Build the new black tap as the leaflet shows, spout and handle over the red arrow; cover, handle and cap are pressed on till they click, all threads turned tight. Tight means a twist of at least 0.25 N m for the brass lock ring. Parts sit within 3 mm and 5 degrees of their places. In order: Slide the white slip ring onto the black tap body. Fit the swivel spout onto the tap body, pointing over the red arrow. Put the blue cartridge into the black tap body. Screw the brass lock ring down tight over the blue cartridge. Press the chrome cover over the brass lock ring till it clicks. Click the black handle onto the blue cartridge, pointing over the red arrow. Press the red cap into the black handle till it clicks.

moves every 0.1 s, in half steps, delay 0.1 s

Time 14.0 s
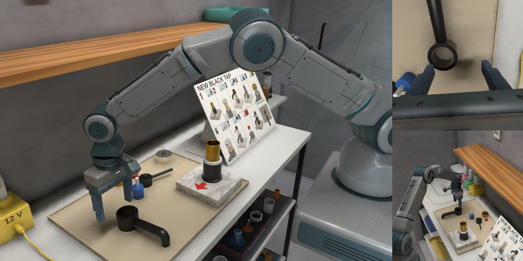C525 R453627406500600500442500418079e529521403

R518548514
R507556506
R503550501e484528494
R500538500e488522493
R500522500
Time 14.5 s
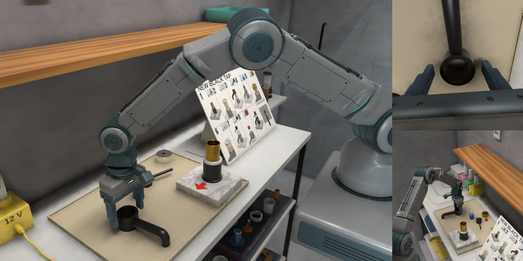C525 R456638409500600500442500418079e526526403

R500512500
hold
hold
R500500500500500500464
hold
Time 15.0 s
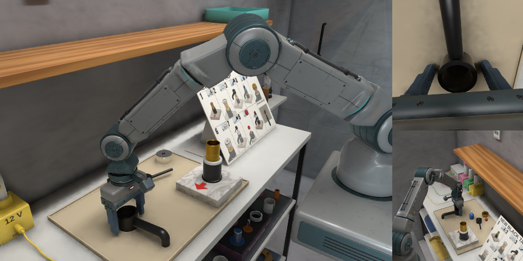C525 R456640408500600500442500418078e525527403

hold
hold
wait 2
R507474506500508500500
R516446515500520500500
R539416531498542501500
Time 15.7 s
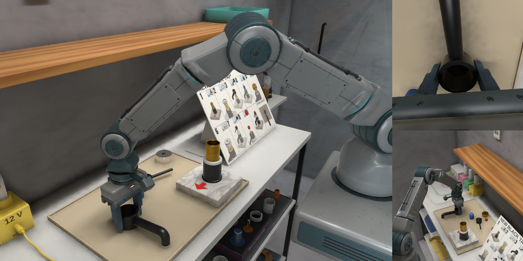C525 R458636409500600500438500422056e528523403

R562406548498564501500
R580406562500582500500
R589412569499590498500
R593420571499596498500
R595422575499600498500
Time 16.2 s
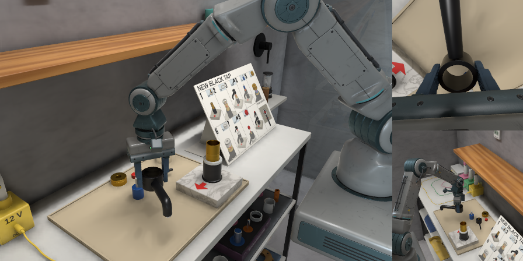C525 R476614424499600500402499478056e545503404

R596424574499598498500
R596428574499594498500
R597434576500584500500
R597442576500572500500
R590466570499548498500
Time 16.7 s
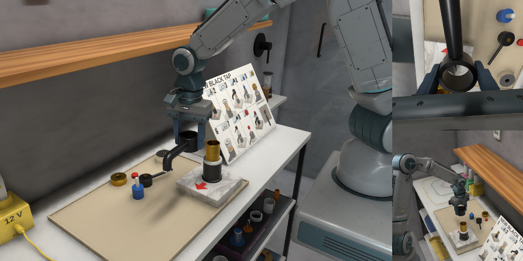C525 R500597443499600500414499552056e564489407

R578492563499524498500
R553516543
R532526525500502500500e495502504
hold
R501508502
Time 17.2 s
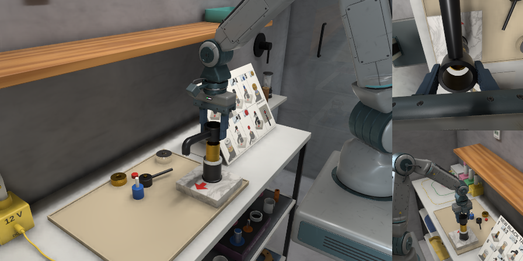C525 R512600452500600500421500561056e568487410

hold
hold
R500498500
R500502500
R502508499
R500512500
